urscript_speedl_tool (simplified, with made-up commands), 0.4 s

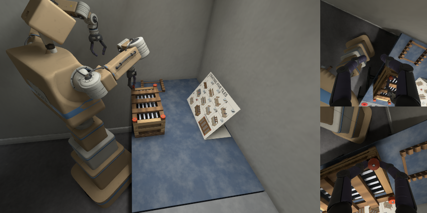R -197 647 931, 0 100 -1, 29 1 96, 24, tips 0 -20 146, 0 20 147. L -453 471 1103, 0 100 0, 84 0 55, 34, tips 0 26 146, 0 -25 146. Base. Camera 821, 1 68 74, 100 -2 0

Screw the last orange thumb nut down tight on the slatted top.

right: speedl(in_tool([-0.001, -0.003, -0.001, 0.00, 0.00, 0.00]), a=5)
right: rq_move(197)
right: set_thumb([0.000, -0.017, 0.003])
right: set_index([0.000, 0.029, 0.006])
left: speedl(in_tool([0.000, 0.000, 0.000, 0.00, 0.00, 0.00]), a=5)
left: rq_move(186)
left: set_thumb([0.000, 0.000, 0.000])
left: set_index([0.000, 0.000, 0.000])
set_base([0.000, 0.000, 0.000])
